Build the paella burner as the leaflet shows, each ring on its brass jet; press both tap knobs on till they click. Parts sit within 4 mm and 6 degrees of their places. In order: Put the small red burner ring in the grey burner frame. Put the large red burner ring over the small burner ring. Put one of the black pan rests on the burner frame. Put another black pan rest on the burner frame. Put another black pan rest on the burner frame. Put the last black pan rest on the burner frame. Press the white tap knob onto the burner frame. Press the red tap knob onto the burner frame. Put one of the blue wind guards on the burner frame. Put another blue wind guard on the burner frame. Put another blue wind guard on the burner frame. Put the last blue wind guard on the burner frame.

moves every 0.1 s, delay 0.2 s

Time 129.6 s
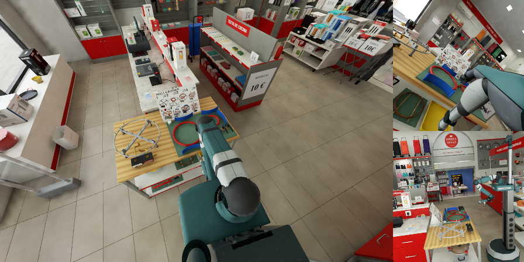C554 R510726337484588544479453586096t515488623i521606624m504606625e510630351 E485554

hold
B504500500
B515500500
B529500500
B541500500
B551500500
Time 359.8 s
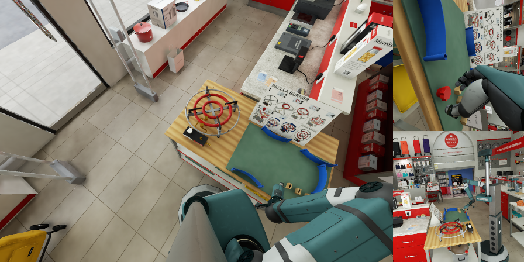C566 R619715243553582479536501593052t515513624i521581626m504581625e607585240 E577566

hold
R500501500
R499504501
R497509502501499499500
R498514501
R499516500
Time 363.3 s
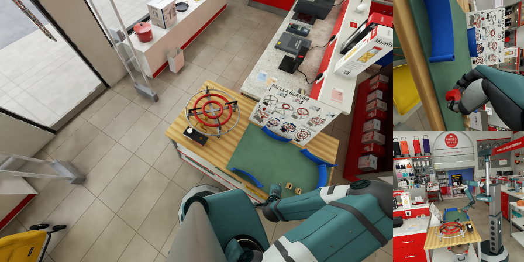C566 R617717247554582482532499595029t515524624i521567625m504568625e605588244 E577566

R482489548500486500500
R478492549500485500500
R475492548500485501500
R472492548500486501500
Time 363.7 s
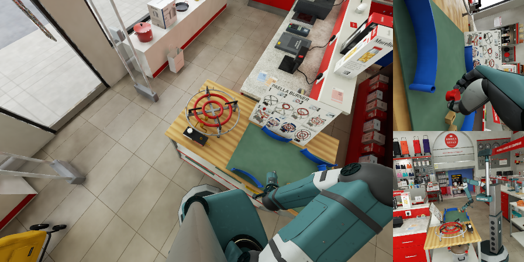C566 R611711266557582493512500599029t515524624i521567625m504568625e593579254 E577566

R469493546501486500500
R465492544501486500500
R463492542500486500500
R461493540500486500500
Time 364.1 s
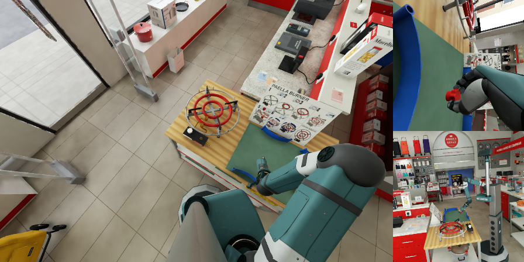C566 R600708284558582504494500600029t515524624i521567625m504568625e582576261 E577566

R458493538500486501500
R456493535500487501500
R455492533501487500500
R453493531501487500500
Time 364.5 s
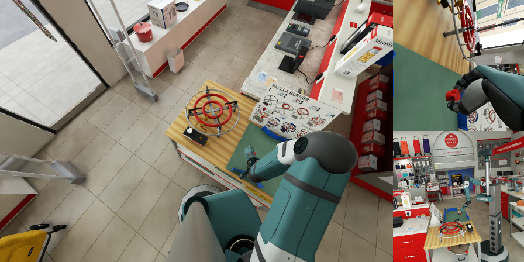C566 R584705302555582515473500596029t515524624i521567625m504568625e567572267 E577566

R451493528500487501500
R450493525500487501500
R449493523500487500500
R448493520500488500500
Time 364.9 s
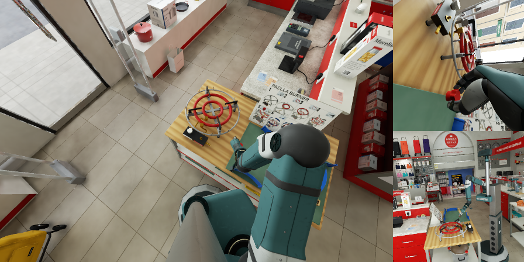C566 R564702315551582526455500589029t515524624i521567625m504568625e553569270 E577566

R447493517500488501500
R445493514500488501500
R445493513501488501500
R445494510500488500500
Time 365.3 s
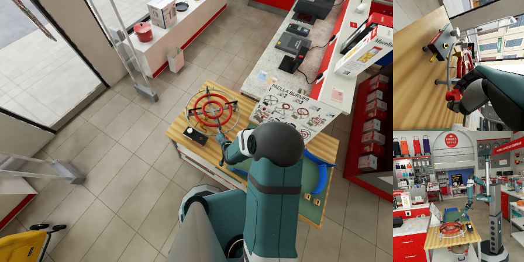C566 R541699324546582535439500579029t515524624i521567625m504568625e539567270 E577566

R445495507500488500500
R445496504500489501500
R450499502500490501500
R467507500500493500500
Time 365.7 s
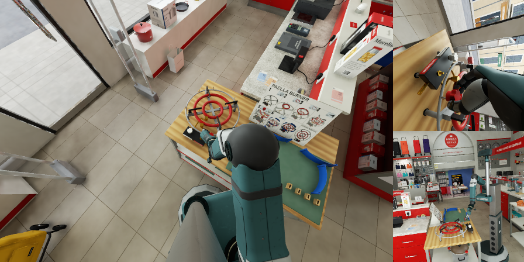C566 R518696328539582543426500567029t515524624i521567625m504568625e526566268 E577566

R484512499
R494509499
R498503499
hold
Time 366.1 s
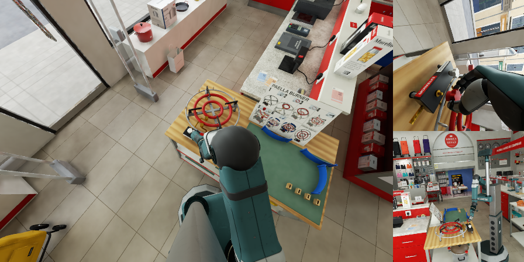C566 R506699329535582545421500561029t515524624i521567625m504568625e519568268 E577566

hold
R500500500500500501500
R500502501499502502500
R500503501498503503500
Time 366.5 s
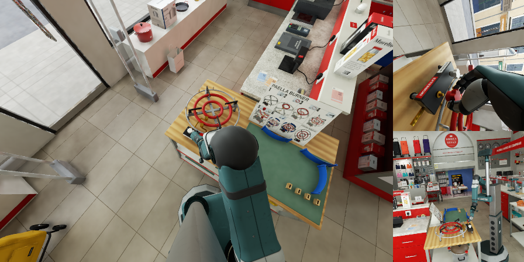C566 R506700329535582545421500561029t515524624i521567625m504568625e518569269 E577566

R500504500
R500505500
R500505500
R500505499
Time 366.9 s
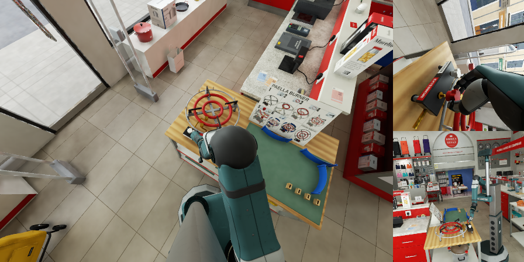C566 R506702329534584543422499563029t515524624i521567625m504568625e518570269 E577566

R500505499
R500504500
R500504500
R500505500
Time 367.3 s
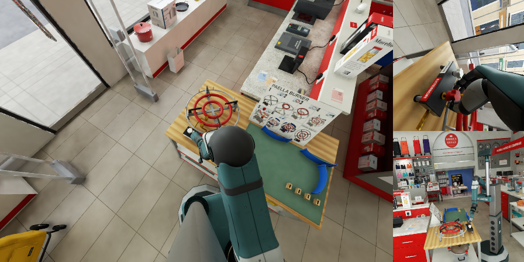C566 R506704329534584543422499563029t515524624i521567625m504568625e518572270 E577566

R500505500
R500505500
R500505500
R500504500
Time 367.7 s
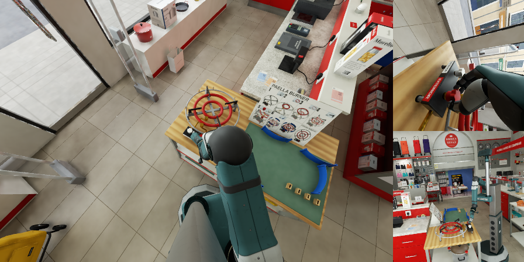C566 R506706329534584543422499563029t515524624i521567625m504568625e518574271 E577566

R500504499
R500505499
hold
R500504500
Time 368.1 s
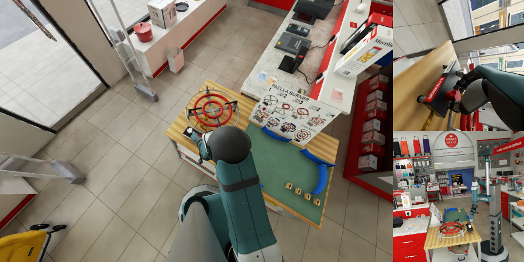C566 R506708329534584543422499563029t514524624i521566625m504568625e517576272 E577566

hold
hold
R500500501500500500500
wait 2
R500501500
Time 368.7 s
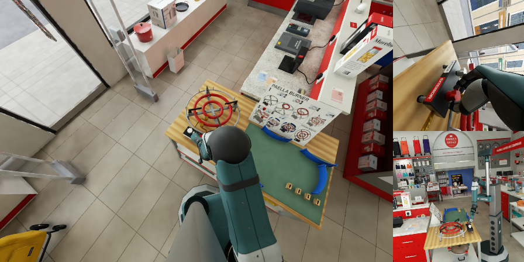C566 R506707329534584543422498563029t514523624i521566625m504568625e518576272 E577566

R500500500
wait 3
Rt503519495i500488496m500494498
Rt501506499i500496499m500498499
Rt500499500i500501500m500501500
Rt500497500i499503500m500503500
Rt500495500i500506500m500505500
Rt500489500i500514500m500512500
Rt500492500i500511500m500509500
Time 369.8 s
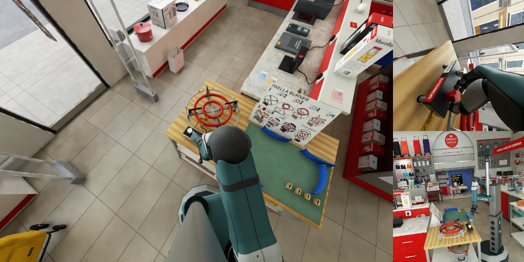C566 R506707329534584543422499563034t515521624i521569625m504571625e518575272 E577566

Rt500496500i500506500
hold
Rt501501500
R500499500
R500495499
R500490499
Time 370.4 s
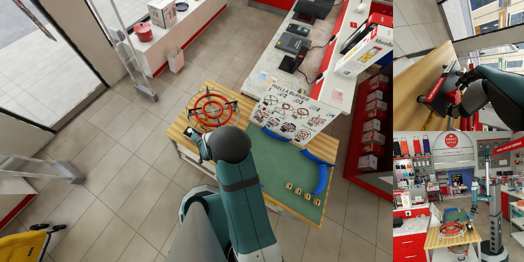C566 R506707329534584543422498563053t515513624i521581626m504581625e518576272 E577566

R500481499
R500472500
R500465500
R501462500499501500500
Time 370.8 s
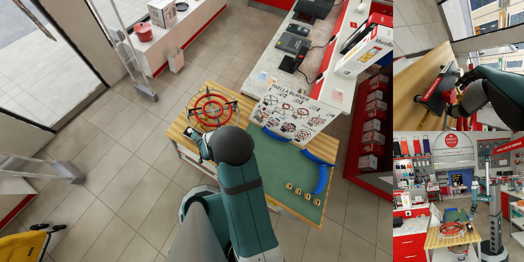C566 R506703329534584543422498563052t515513624i521581626m504581625e518571270 E577566

R507459504499503501500
R517463510499506502500
R534480518497511503500
R549498526496516505500
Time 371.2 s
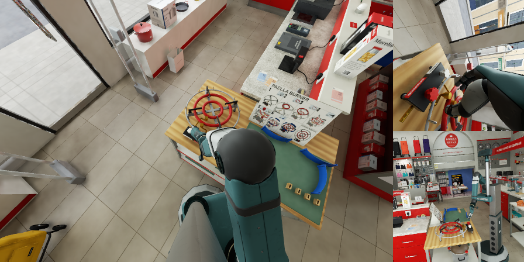C566 R507686330534584542424498564052t515513624i521581626m504581625e521558262 E577566

R558509528496519506500
R561513525496519506500
R563514521497519505500
R565514517498518505500
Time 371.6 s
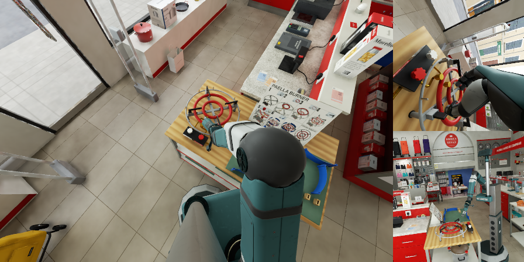C566 R529684340536589528443497582052t515513624i521581626m504581625e534558264 E577566

R566515514498518505500
R567515512498519506500
R567514508498519506500
R567514505499518505500
